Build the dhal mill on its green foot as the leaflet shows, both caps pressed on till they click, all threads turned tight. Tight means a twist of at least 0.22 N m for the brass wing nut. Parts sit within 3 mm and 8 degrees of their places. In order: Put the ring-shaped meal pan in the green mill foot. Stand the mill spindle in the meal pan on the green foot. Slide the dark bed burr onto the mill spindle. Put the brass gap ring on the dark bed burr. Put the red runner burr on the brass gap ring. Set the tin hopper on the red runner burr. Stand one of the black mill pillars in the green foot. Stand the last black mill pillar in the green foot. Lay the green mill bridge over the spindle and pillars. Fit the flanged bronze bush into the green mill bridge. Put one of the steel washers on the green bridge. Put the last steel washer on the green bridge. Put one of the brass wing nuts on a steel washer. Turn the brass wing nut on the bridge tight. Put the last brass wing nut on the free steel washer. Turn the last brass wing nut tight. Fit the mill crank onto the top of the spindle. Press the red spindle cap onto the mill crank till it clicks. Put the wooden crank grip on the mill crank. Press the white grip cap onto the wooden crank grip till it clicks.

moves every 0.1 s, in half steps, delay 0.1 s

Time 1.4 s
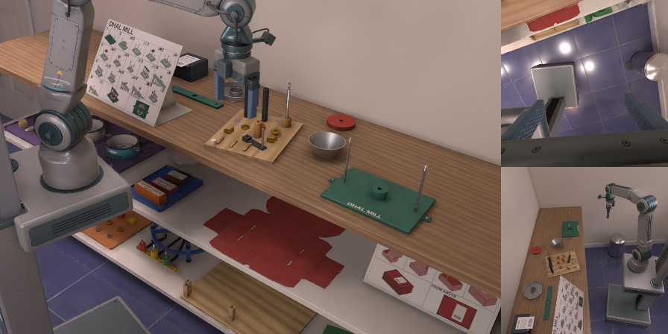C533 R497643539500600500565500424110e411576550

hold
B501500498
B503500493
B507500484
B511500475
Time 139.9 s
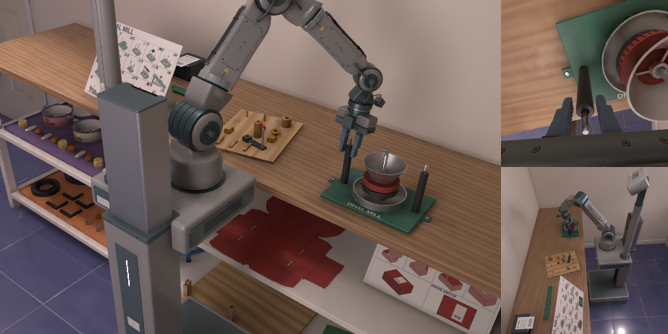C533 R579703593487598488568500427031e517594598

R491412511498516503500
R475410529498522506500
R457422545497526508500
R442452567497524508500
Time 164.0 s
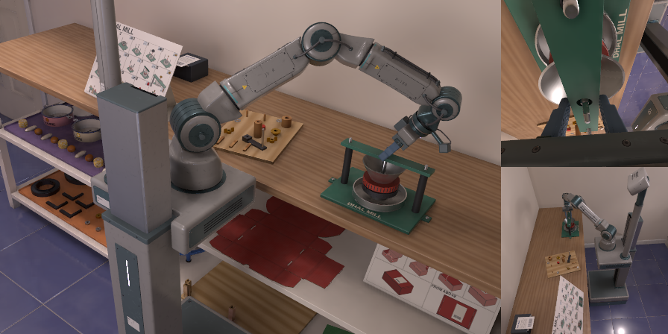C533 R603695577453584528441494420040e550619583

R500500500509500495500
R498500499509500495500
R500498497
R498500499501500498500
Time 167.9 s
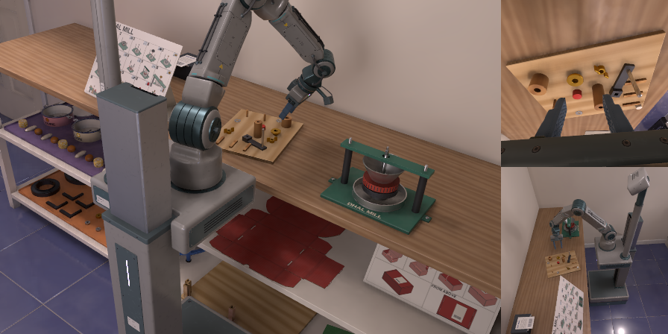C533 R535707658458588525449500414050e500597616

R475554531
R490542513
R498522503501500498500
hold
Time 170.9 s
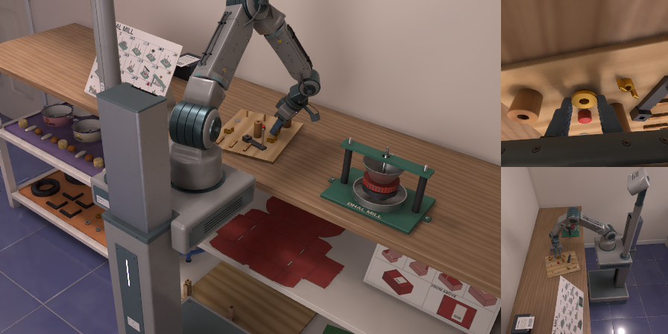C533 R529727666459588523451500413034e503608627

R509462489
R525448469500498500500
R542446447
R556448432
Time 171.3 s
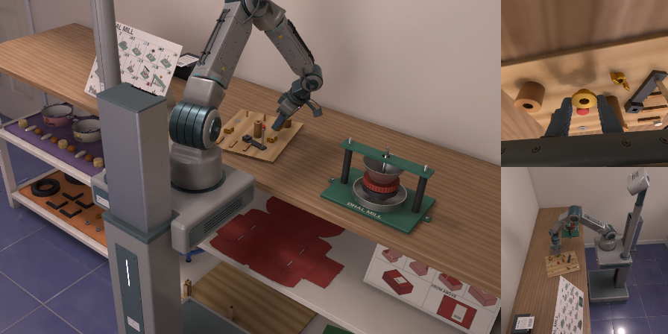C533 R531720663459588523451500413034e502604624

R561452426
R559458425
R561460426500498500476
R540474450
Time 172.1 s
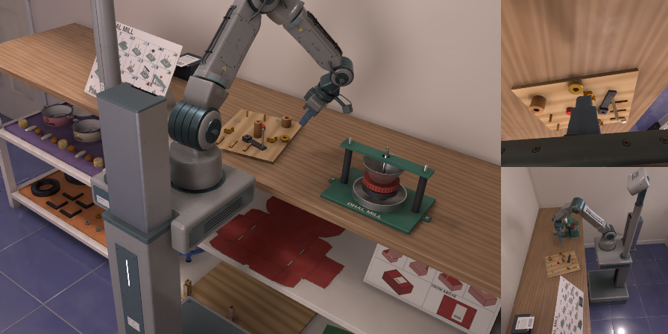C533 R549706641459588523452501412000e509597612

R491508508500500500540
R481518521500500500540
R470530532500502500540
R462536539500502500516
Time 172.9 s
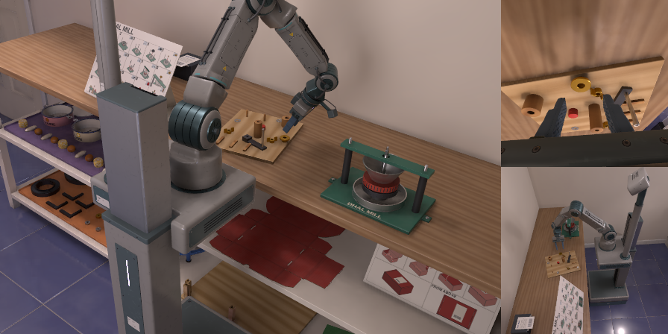C533 R539716652459588523451500413050e506601618

R490510510
hold
hold
hold
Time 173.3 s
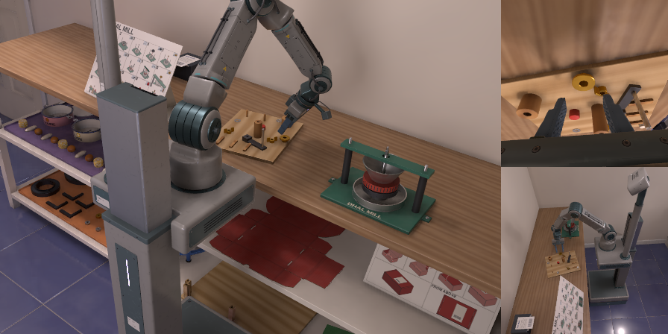C533 R536719655459588524450500413050e506602619

R500518500
R500536500
R501542498
R501534498
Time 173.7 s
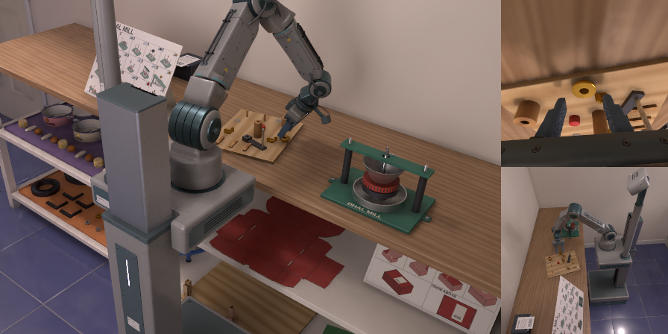C533 R537724655459588524450500413050e507604621

R498520499
hold
hold
R500498500498500499460
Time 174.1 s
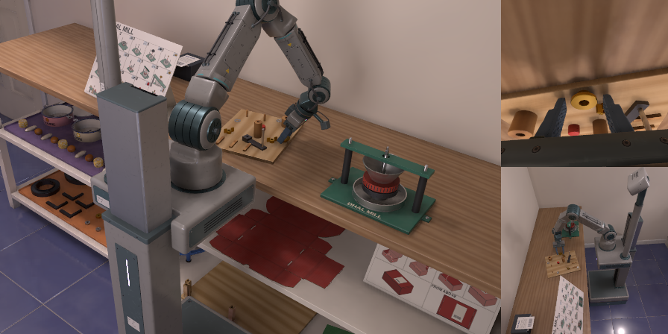C533 R536727654459588524450500413050e509607622

R500498500498500499460
R500500500500500500468
hold
hold
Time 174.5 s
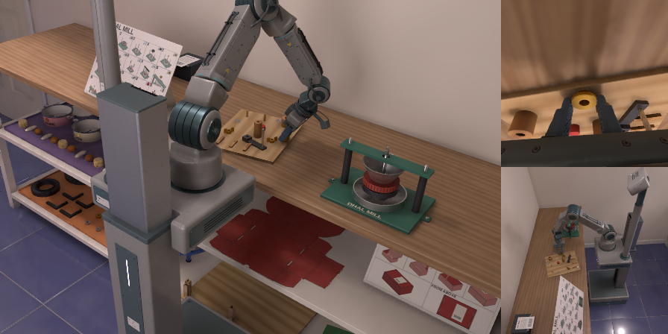C533 R536727654459588523450500413032e509607622

hold
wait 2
R501480498
R505456494
R516436480e483468476
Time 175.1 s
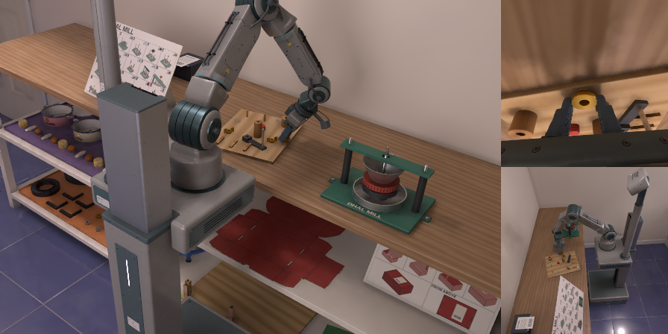C533 R537726654459588523450500413032e509606622

R530428465
R545430449500498500500
R555438434
R561448426499498502500
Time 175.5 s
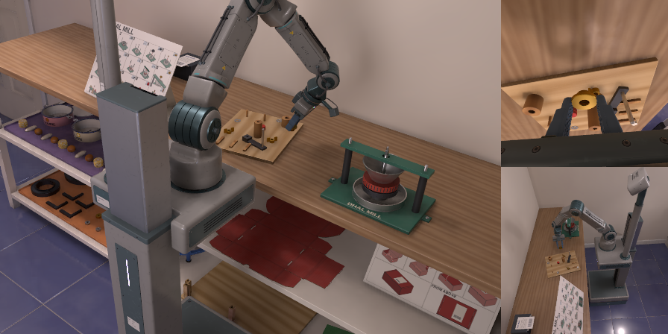C533 R543712647460588523451500413032e506598615

R564454426
R564458426
R564458426500498500500
R565458424
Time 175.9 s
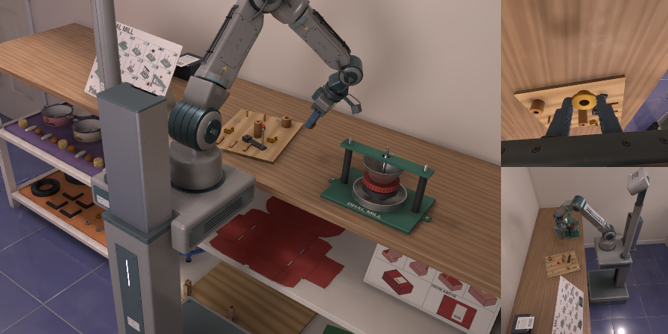C533 R556701631459588523452500412032e512596607

R565460424500498500500e531506476
R565460424
R564458426500498500500
R562458424
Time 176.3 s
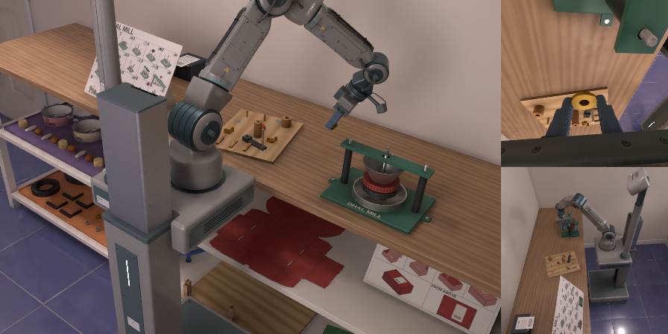C533 R570692615459588522453500412032e519596601

R562460424
R564460426500498500500
R565460424
R565464424
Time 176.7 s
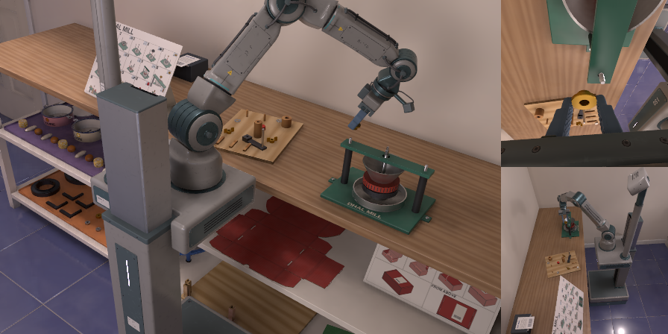C533 R584683599459588522454500411032e527599594

R565470424500498500500
R560490427
R552510437e552544472
R534526460500498500500
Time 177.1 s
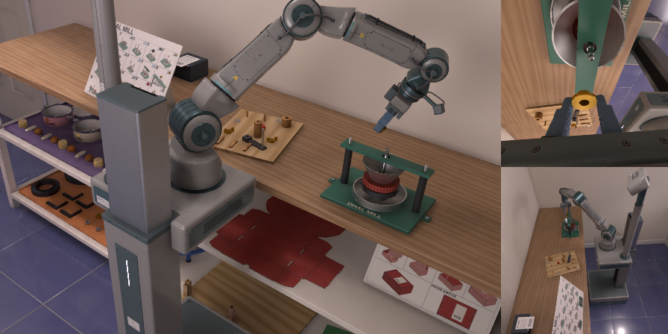C533 R598677583458588521455500411032e538606586

R515532484
R502520497
R500506500
hold
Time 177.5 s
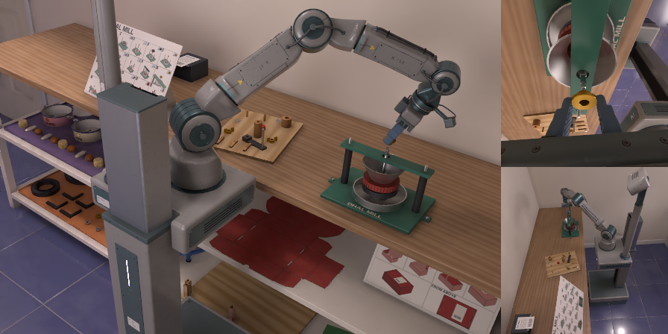C533 R603683577458588521456500410032e544611584

hold
R500506500
R500512500
R500518500
R498522499
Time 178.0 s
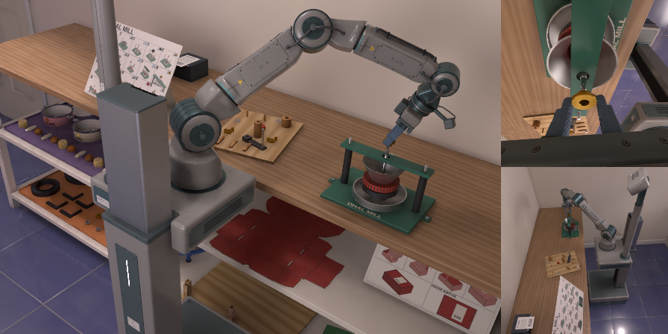C533 R603684577458588521456500410032e544612584

R498520499
R500516500
hold
R500502500
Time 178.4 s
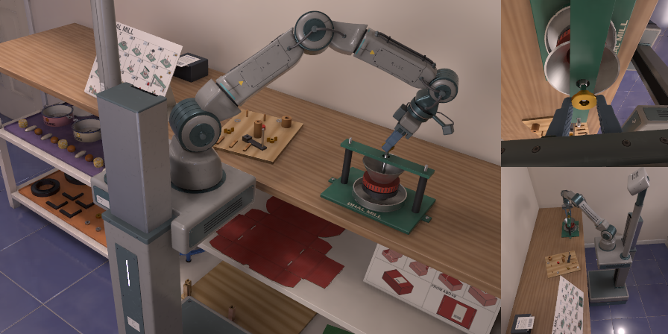C533 R603688577458588521456500410032e545613584

hold
hold
R500504500
R500508500
R500512500
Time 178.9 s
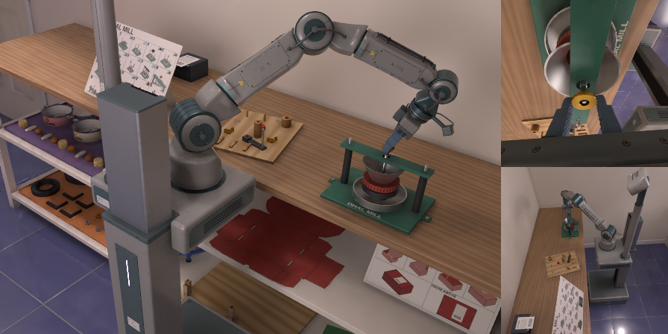C533 R603689577458588521456500410032e545613584

R500510500
R500506500
hold
hold
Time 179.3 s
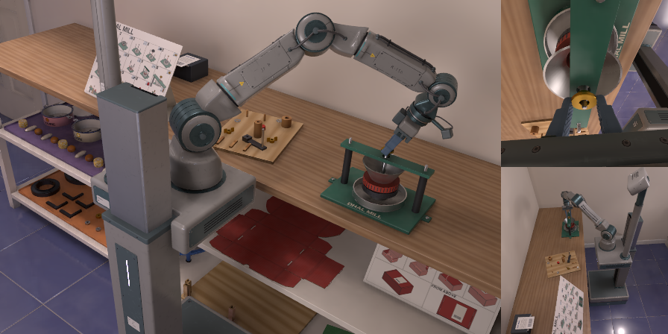C533 R603691577458588521456500410032e546614585

hold
R497502500500500503500
R496506502502500507500
R499508502506500512500
R503506500508500516500
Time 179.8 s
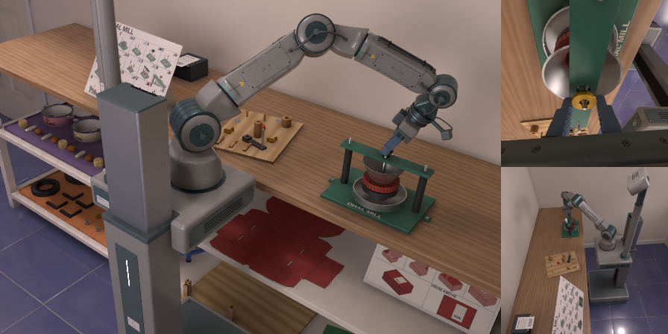C533 R602691577456587521456500410032e546615584

R501506498507500511500
R500506500
R503502500
R508502496
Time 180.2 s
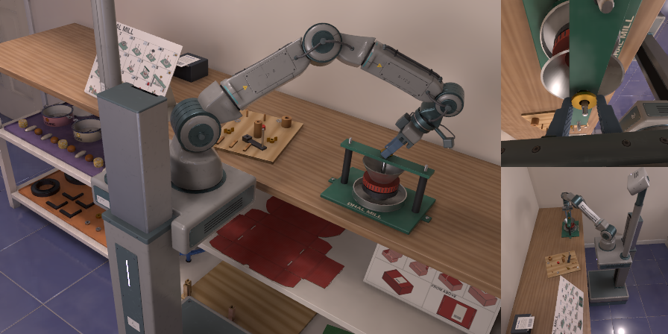C533 R603693577450583525456500410032e550619582

R505502497497500495500
R498502499495500491500
R496500499493500487500
R496500502494500488500
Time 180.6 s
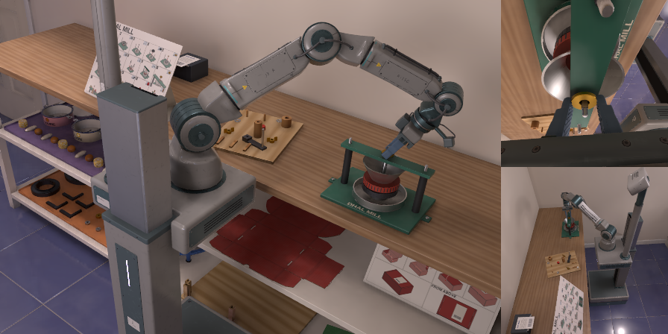C533 R603693577453585523456500410032e549618582

R499500504496500492500
R503500505
R502500504
hold
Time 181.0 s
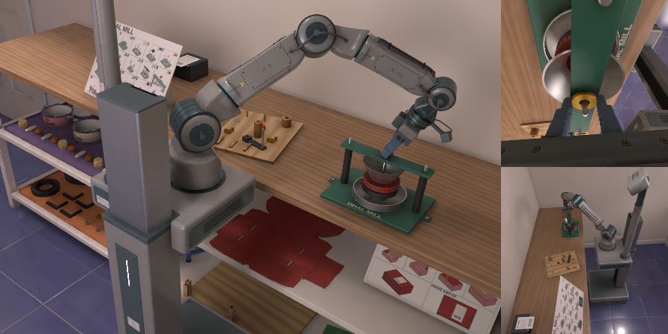C533 R603693577458588521456500410032e546615585

hold
R500500503500500500511
hold
hold
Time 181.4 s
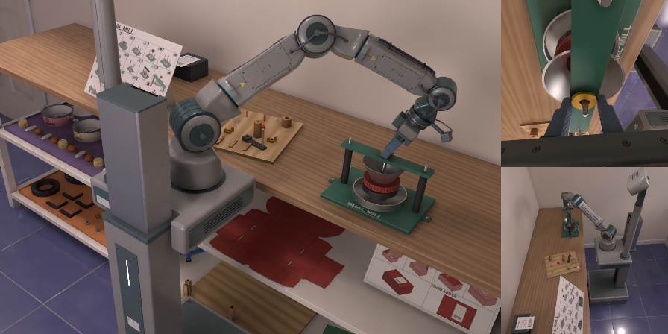C533 R603693577458588520456500410043e546615585

hold
R498494499
R494484501
R492480501
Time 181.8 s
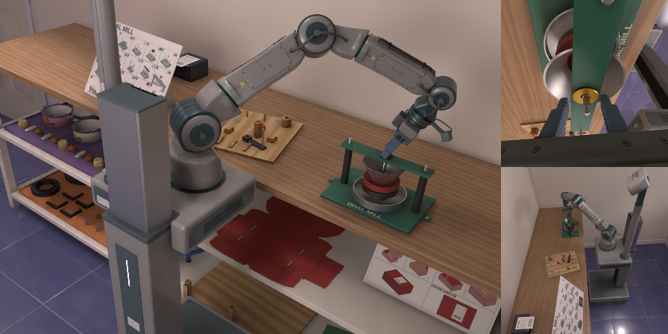C533 R603693578458588521456500410043e546615585

hold
hold
hold
R500500500500500500474
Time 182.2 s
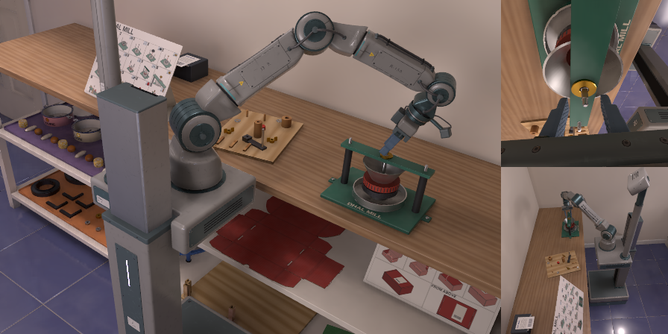C533 R602691578458588521456500410043e545613585

hold
hold
hold
R500504500
R500512500
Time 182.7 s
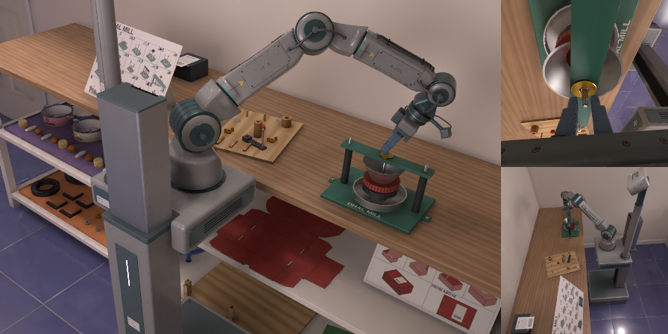C533 R602691578458588521456500410017e545613585

R500518500
R500520500
R500520500
R500526500
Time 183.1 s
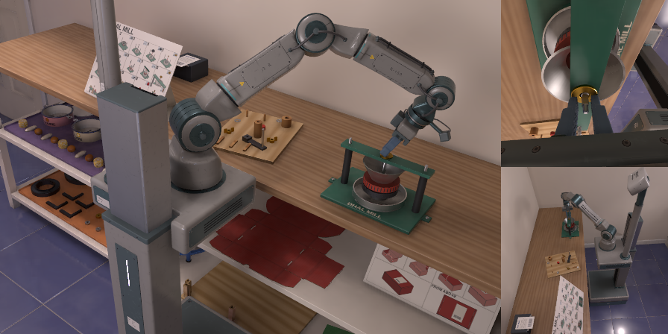C533 R602693578458588521456500410017e546614585

R500530500
hold
hold
hold
R500510500
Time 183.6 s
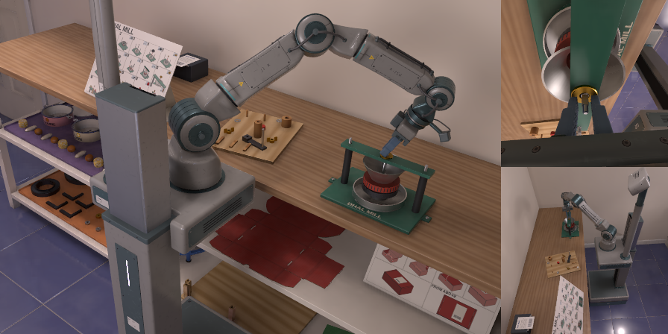C533 R602693578458588521456501410017e546614585

R499486502
R493450505498500499500e478474508
R483420515498502496500
R463424537497502495500
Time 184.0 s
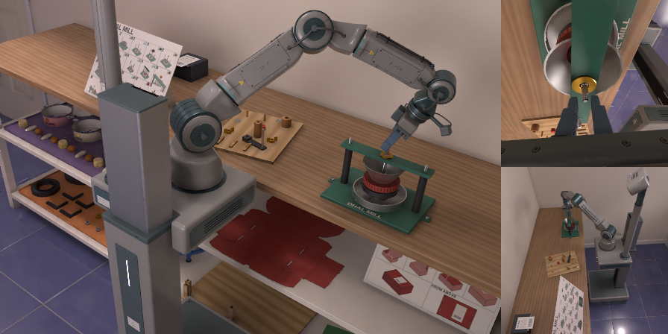C533 R601686578458588521456500410017e544612585

R447450558497500495500
R434482570498500496500
R429508574498502496500
R429522574
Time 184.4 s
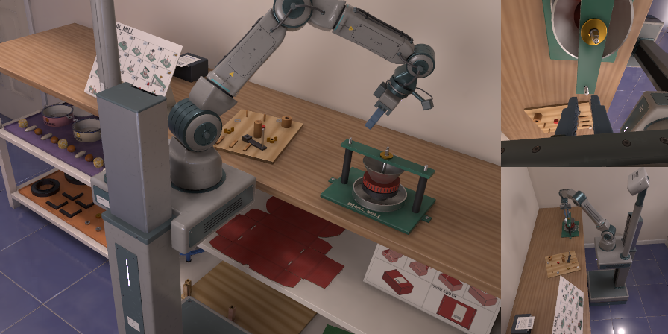C533 R589678591462590519455500411017e531600590

R431528575497500498500
R431530575498500496500e442476531
R429530574
R430528572500502497500
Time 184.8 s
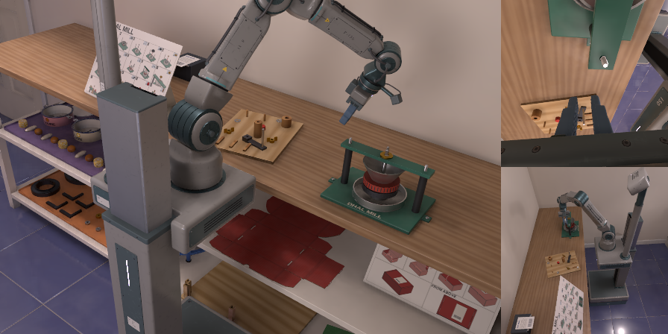C533 R574685607464592518454500411017e517593597

R430528572498502496500
R429528574498500496500
R431530575498500496500
R432530574
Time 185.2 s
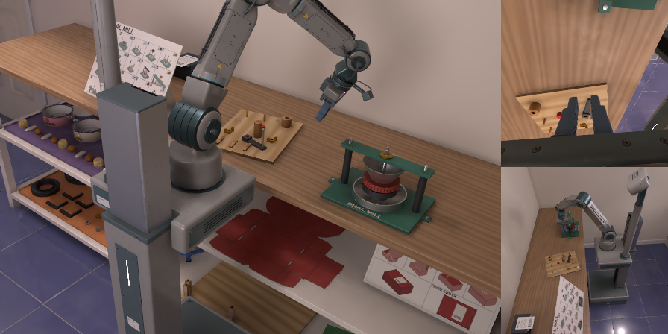C533 R558691623467593517454500411017e506589601

R429530574498502499500
R429530574498502496500
R431528575
R429528574500500497500e461506527
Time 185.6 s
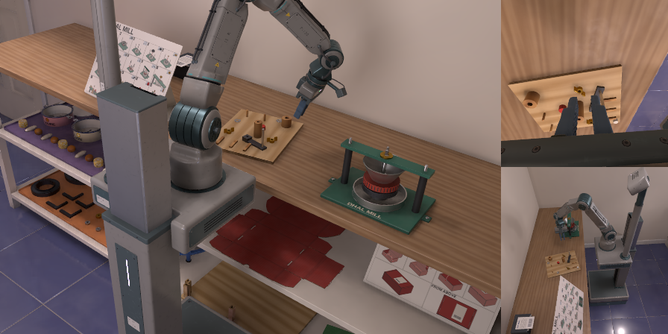C533 R543697639469594516453500412017e498588605

R430530572498500496500
R429530574498500496500
R431528575
R432530574500502497500
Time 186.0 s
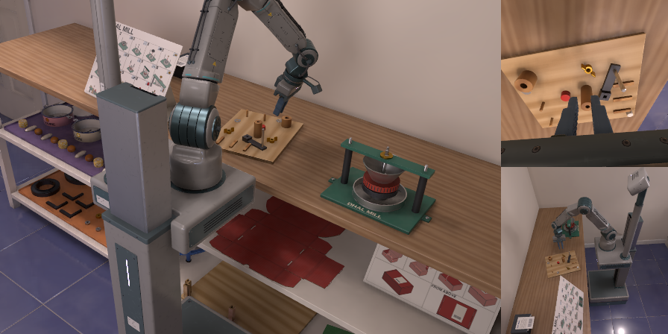C533 R528704655471595515453500412017e490589611

R432530574498502496521
R429530574498500496500
R429530574500500497500
R432530574500502497500
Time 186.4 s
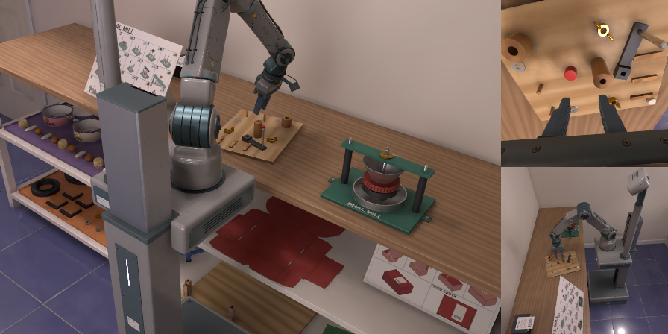C533 R513710671474595514452499412038e483593618

R431532571500500497500e458530541
R435536566500500497500
R446540559500502497500
R463536540500502497500
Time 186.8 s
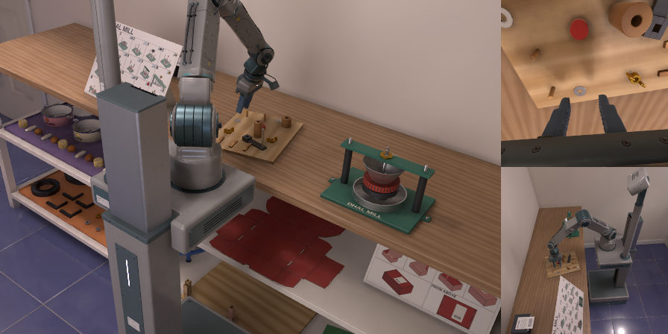C533 R498718685476596513451500413038e474600626

R480530522500500497500
R494516508
R499506502
hold
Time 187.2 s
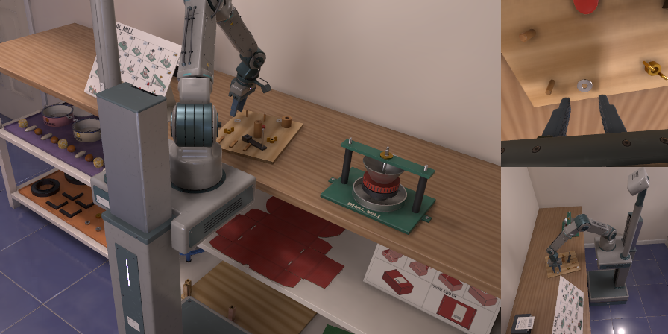C533 R494723690477597513451500413038e471605631

hold
R500512497
R500524497
R500528497
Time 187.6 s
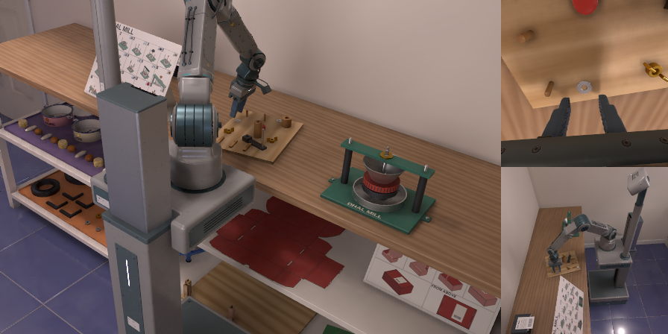C533 R494725689477597513451500413038e472605632

R498524499
R500518497
R501512498
R500508500
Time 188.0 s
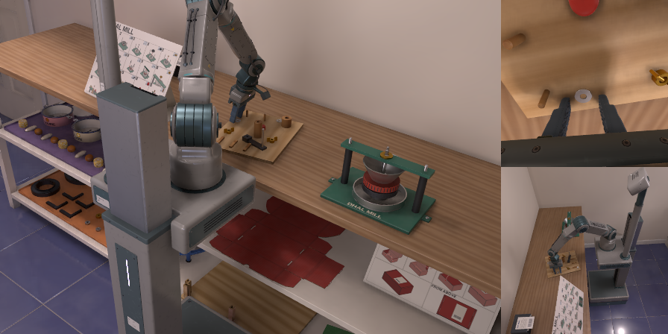C533 R494729689477597513451500413038e473607634

R500504500
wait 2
R500502500
R500500500500500500462
hold
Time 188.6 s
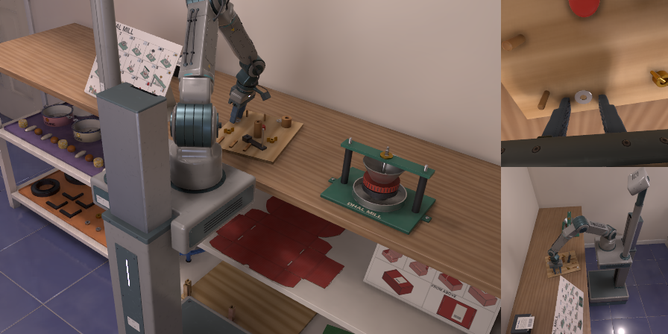C533 R494729689477597513451500413038e473608634

hold
hold
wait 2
R500478500
R502454497
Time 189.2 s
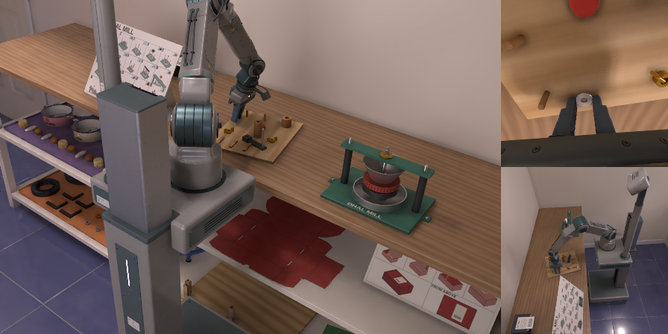C533 R494729689477597513451500413021e473608634

R513428487
R525416474
R543418458
R557432443
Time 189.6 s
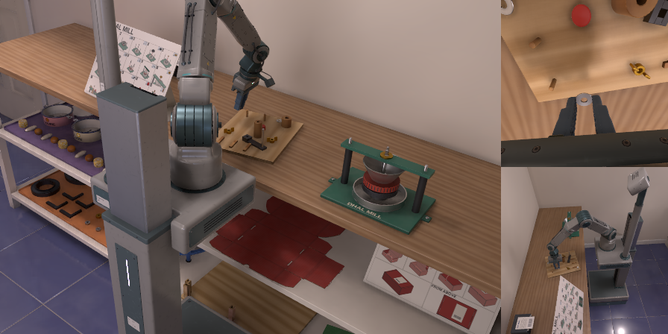C533 R498713685477597513451501413021e472600627

R569452432
R574468426499498502500e527474465
R576476423
R576480423
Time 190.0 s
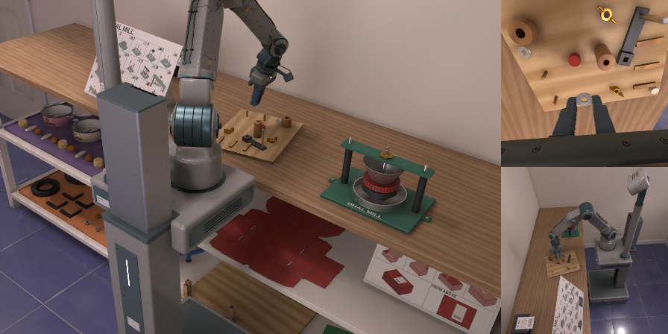C533 R513704671477596513452500412021e478591617

R578480421498498499500
R578480421
R578480421
R577480421
